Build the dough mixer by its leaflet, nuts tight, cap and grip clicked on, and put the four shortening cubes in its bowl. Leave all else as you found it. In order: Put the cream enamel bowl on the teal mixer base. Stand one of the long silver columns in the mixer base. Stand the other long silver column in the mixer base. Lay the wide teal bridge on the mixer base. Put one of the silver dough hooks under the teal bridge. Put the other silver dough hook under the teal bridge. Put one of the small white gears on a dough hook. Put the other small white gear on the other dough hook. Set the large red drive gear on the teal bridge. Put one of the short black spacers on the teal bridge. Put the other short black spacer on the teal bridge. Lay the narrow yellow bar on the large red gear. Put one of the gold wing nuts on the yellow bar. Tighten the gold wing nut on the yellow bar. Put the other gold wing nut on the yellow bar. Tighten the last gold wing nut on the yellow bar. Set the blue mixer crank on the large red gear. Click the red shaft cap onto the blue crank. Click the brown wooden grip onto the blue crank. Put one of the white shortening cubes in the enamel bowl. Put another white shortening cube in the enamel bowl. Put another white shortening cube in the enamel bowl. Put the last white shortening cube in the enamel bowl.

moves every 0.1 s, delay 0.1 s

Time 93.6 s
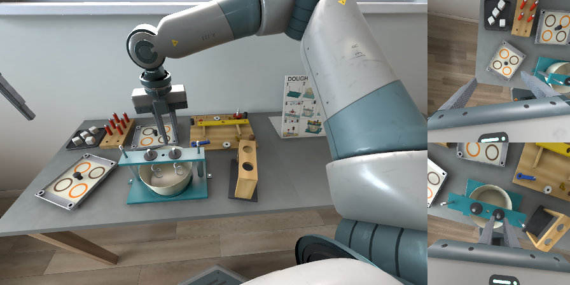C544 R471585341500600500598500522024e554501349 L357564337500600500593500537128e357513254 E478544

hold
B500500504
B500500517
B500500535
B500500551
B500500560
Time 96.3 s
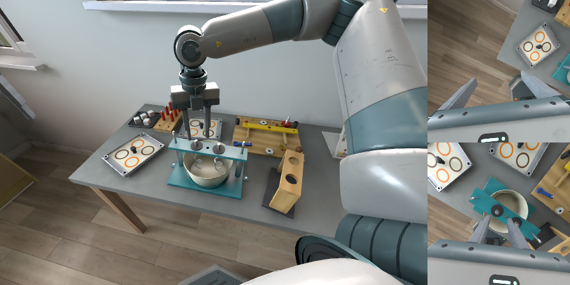C544 R498587350500600500598500521049e585506348 L357564337500600500593500537128e357513254 E478544

R569510522500501500500e564522487
R569513521e561524484
R568514521e558525482
R567517521e554527480
R566520521e551529479
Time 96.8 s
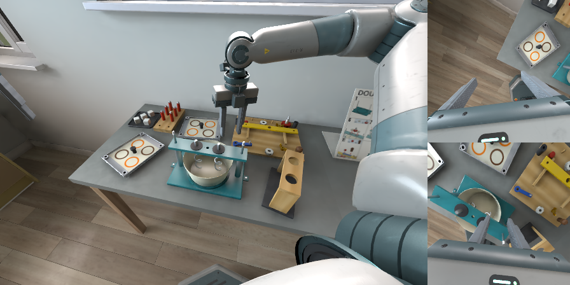C544 R526592360499600500598501521049e612516341 L357564337500600500593500537128e357513254 E478544

R565523520e549530477
R564526520e544530477
R563529519e539530477
R561532519501501499500e535529477
R558537518
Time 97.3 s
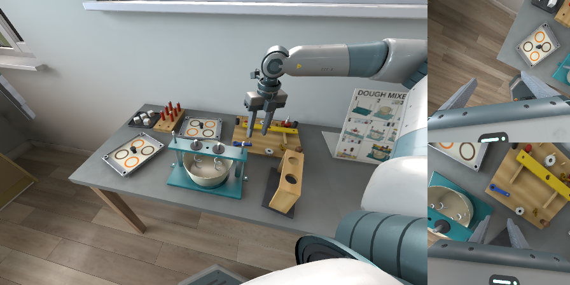C544 R553603368499600499598501521049e631529330 L357564337500600500593500537128e357513254 E478544

R552542516
R539545512
R526543507
R513535504
R505524501
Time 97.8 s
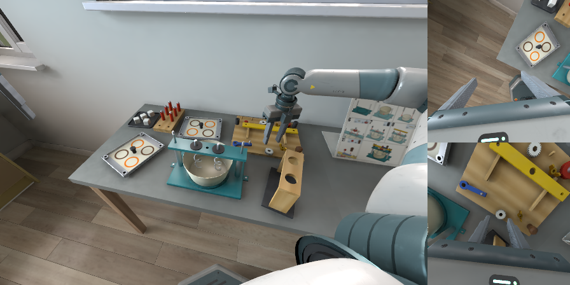C544 R570621374500600500598501520049e638539325 L357564338500600500593500537128e356513254 E478544

R501513499
hold
hold
hold
R500499499
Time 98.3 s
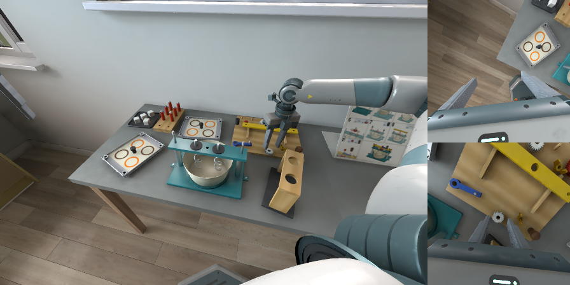C544 R571626374500600500598500520049e639540325 L357564338500600500593500537128e357513254 E478544

hold
hold
hold
R499499499
hold
hold
R499498499
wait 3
R500504499
R500510498
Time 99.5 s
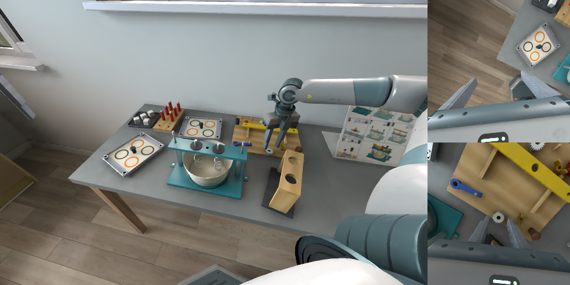C544 R571626374500600500598500520049e638540325 L357564338500600500593500537128e357513254 E478544

R500518498
R500521499
R500519499
R500514499
hold
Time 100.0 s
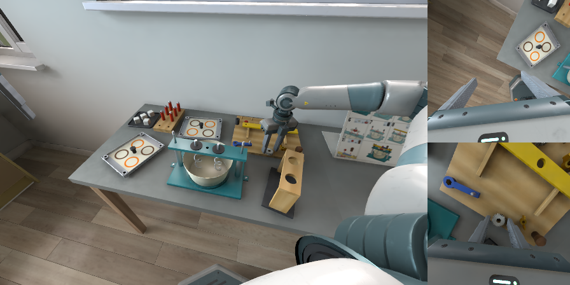C544 R571634374500600500598500520049e637542326 L357564338500600500593500537128e357513254 E478544

R500503499
hold
hold
R500499499500500500473
hold
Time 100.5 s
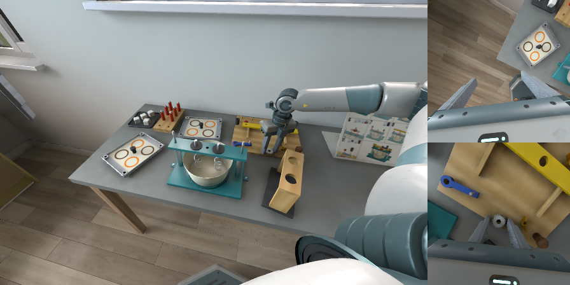C544 R571635374500600500598500520033e637542326 L357564338500600500593500537128e357513254 E478544

hold
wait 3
R500492499
R499483499
R496468499500501500500
R491456497500503500500
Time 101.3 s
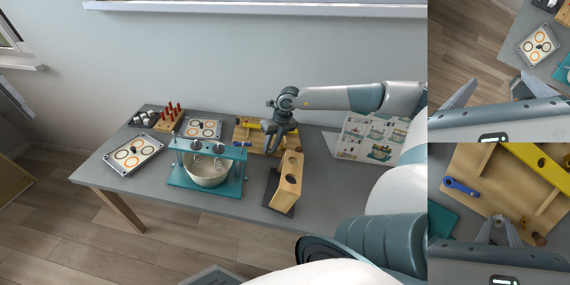C544 R570630374500600500598500520032e638541326 L357564338500600500593500537128e357513254 E478544

R480448493500504500500
R467446489500505500500
R455449486499506499500
R448452484499506499500
R444455483499506500500e463469526
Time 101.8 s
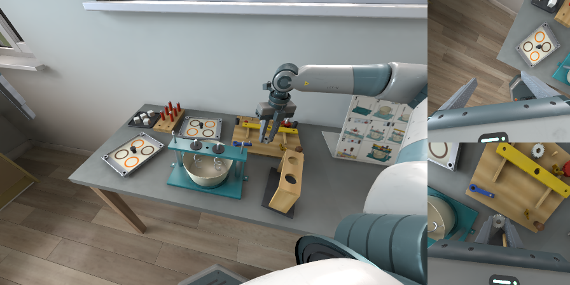C544 R557609371500600500599500512032e632533331 L357564338500600500593500537128e357513254 E478544

R443457482500506501500e460469525
R443458482500506501500e458466523
R443459482500506500500
R441460482500506500500
R440463482500506500500
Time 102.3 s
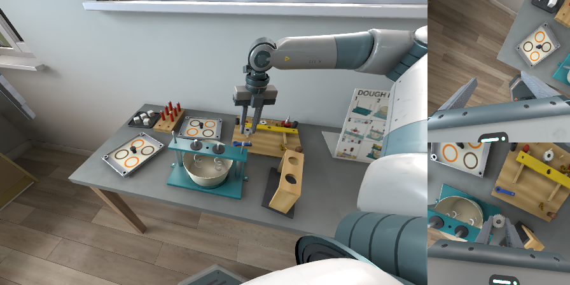C544 R533592364501600500600499504032e614519340 L357564337500600500593500537128e357513254 E478544

R437467482500506501500e445469518
R436471481500506501500e442471516
R434478480500506501500e438473514
R434485479500506501500e436478513
R437495481500506501500e438485512
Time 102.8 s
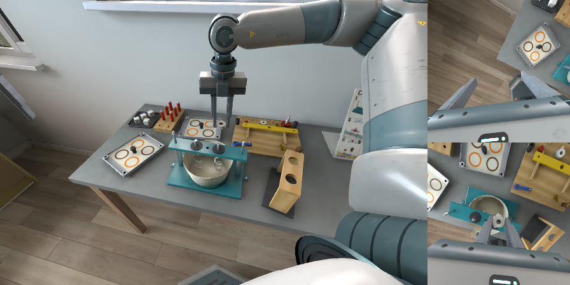C544 R506581356501600500600499495032e590507347 L357564337500600500593500537128e357513254 E478544

R444506483500505501500e443493511
R459519487500504501500e457503510
R475528491500503501500e471511510
R489528495e484513508
R496522498
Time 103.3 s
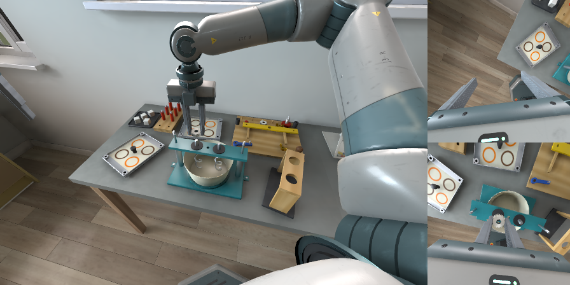C544 R489588352500600500599500489032e574506351 L357564337500600500593500537128e357513254 E478544

R500513499
hold
R501501499500500500500
hold
hold
hold
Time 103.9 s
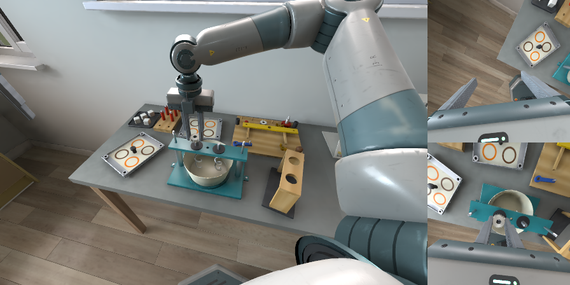C544 R489592351500600500599500489032e573508352 L357564337500600500593500537128e357513254 E478544

hold
R502499500
R503499500
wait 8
R501500499
R501501499
R501503499
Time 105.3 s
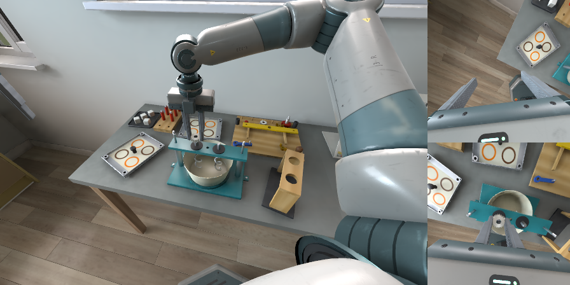C544 R489592352500600500599500489032e573508352 L357564337500600500593500537128e357513254 E478544

R501505499
R501506499
R501506499
R501506499
R501506499
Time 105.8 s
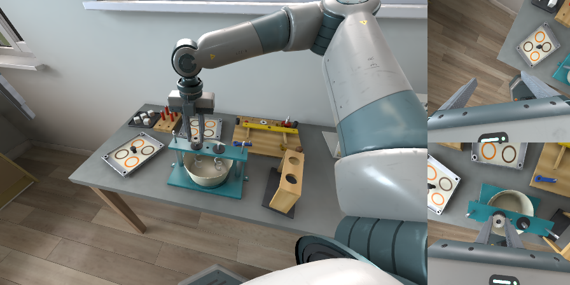C544 R489594351500600500599500489032e573510352 L357564337500600500593500537128e357513254 E478544

R501506499
R501506500
R501505500
R501505499
R501505499
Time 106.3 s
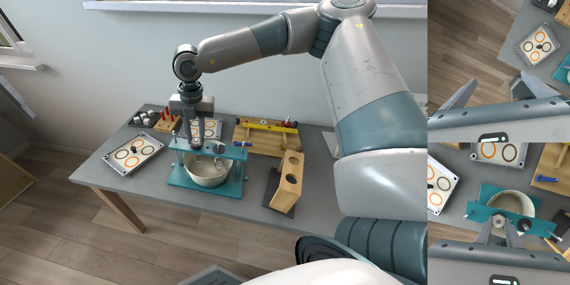C544 R489597352500600500599500489032e573511353 L357564337500600500593500537128e357513254 E478544

R501506499
R501506499
R501505499
hold
hold
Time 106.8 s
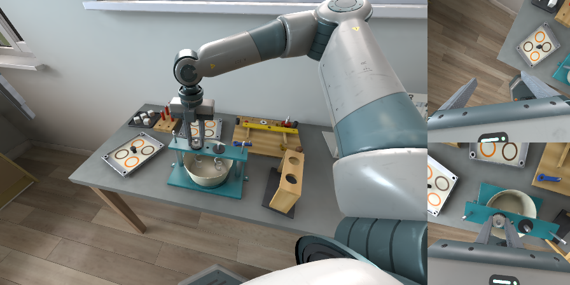C544 R489599351500600500599500489032e573512353 L357564337500600500593500537128e357513254 E478544

hold
R501500499500500500514
hold
hold
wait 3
R501492500
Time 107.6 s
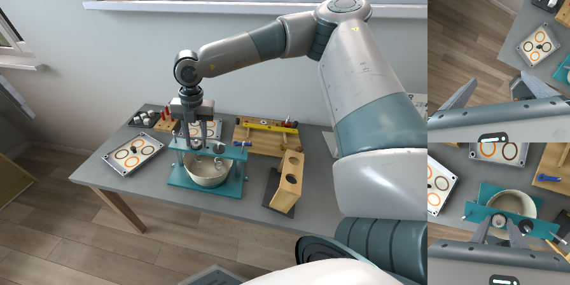C544 R489600351500600500599500489046e572513354 L357564337500600500593500537128e357513254 E478544

R502485500
R506474504e506489495
R512468508e513486493
R524467520500501500500e524490492
R536472530e534497492
